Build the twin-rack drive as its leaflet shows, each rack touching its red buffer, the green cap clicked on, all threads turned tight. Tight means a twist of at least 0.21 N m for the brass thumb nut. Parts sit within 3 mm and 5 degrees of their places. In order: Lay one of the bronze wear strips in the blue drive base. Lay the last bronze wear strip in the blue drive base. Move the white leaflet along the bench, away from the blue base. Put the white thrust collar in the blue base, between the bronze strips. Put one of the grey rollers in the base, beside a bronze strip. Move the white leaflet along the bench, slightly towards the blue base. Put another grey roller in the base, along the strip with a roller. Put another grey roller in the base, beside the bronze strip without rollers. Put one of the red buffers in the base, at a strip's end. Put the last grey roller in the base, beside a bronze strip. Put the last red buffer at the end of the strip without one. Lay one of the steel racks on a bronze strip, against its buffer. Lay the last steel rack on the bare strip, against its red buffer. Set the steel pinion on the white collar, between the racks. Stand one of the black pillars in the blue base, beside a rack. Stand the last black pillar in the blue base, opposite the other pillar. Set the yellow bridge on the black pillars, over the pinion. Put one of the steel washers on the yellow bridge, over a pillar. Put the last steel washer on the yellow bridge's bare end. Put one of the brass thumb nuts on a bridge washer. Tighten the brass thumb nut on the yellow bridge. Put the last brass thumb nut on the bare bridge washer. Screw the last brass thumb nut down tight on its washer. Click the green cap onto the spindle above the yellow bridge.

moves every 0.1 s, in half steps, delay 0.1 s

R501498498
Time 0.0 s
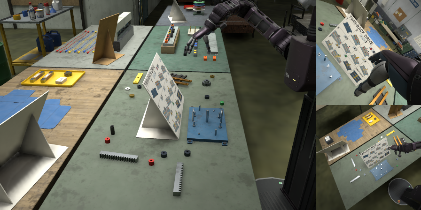C527 R545607597500600500401500488081t513490603i518589604m503590605r489590602l476588586e609567655

R502500497
R505500491496500499500
R508504483489500494500
R513504474480500490500e500504503
R517506462471502485500e500504503
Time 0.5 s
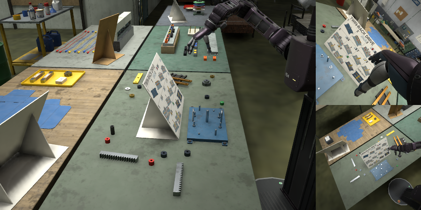C527 R547608594504600493401503488081t513490603i518589604m503590605r489590602l476588586e609567655

R522504453462504480500e499506504
R526500444453506476500e497510508
R528492438447508471500e497512508
R529482431438510466500e497514508
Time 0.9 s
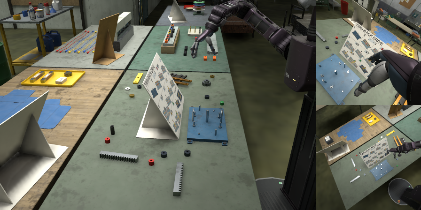C527 R552608583518591464402515489081t513490603i518589604m503590605r489590602l476588586e608569655

R526468429431514461500e495518509
R522454431425520456500e495518509
R512440436419526451500e495518509
R501426444415530446500e497520510
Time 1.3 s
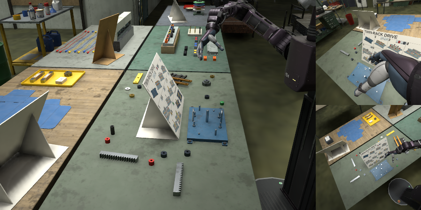C527 R556598568532555423408538488081t513490603i518589604m503590605r489590602l476588586e607572657

R484414459410536439500e496522512
R465408477408540435500e496524512
R444408499406546428500e497524513
R427418524407550424500e497524513
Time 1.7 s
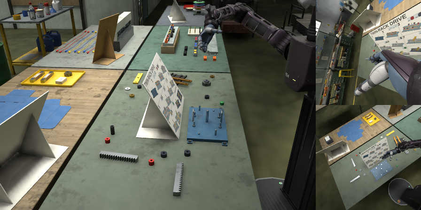C527 R549579562517487402427565478081t513490603i518589604m503590605r489590602l476588586e606575658

R410432546409554418500e497526513
R397454572410558414500e497526513
R389484593410560411500e497530513
R388512613413562411500e498534516
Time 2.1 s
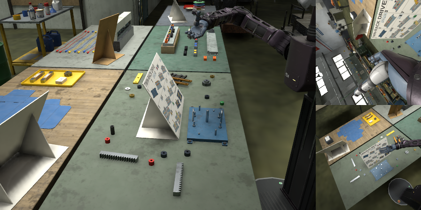C527 R531568574468442425454578458081t513490603i518589604m503590605r489590602l476588586e606579660

R392544631414564409500e498538516
R407572641420562411500e499540517
R423594646423562411500e501546518
R444614645425558411500e501548518
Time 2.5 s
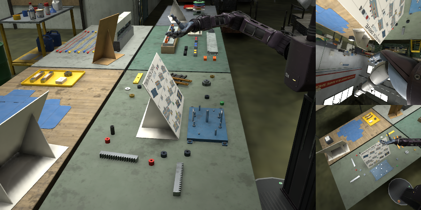C527 R506581606409460493477564426081t513490603i518589604m503590605r489590602l476588586e605588664

R472628633428552413500e505546519
R496630619432546416500e508542519
R516626602436542419500e511542519
R533618584438536423500e514538518
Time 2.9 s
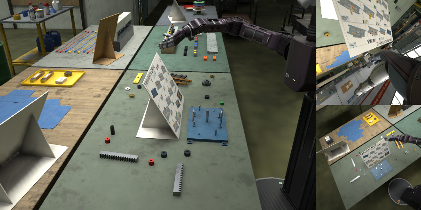C527 R503608632407523530480536409081t513490603i518589604m503590605r489590602l476588586e607597667

R546608574440530427500e520538520
R557594573442526434500e523538523
R566580575446524439500e529536525
R574570584449524445500e536532528
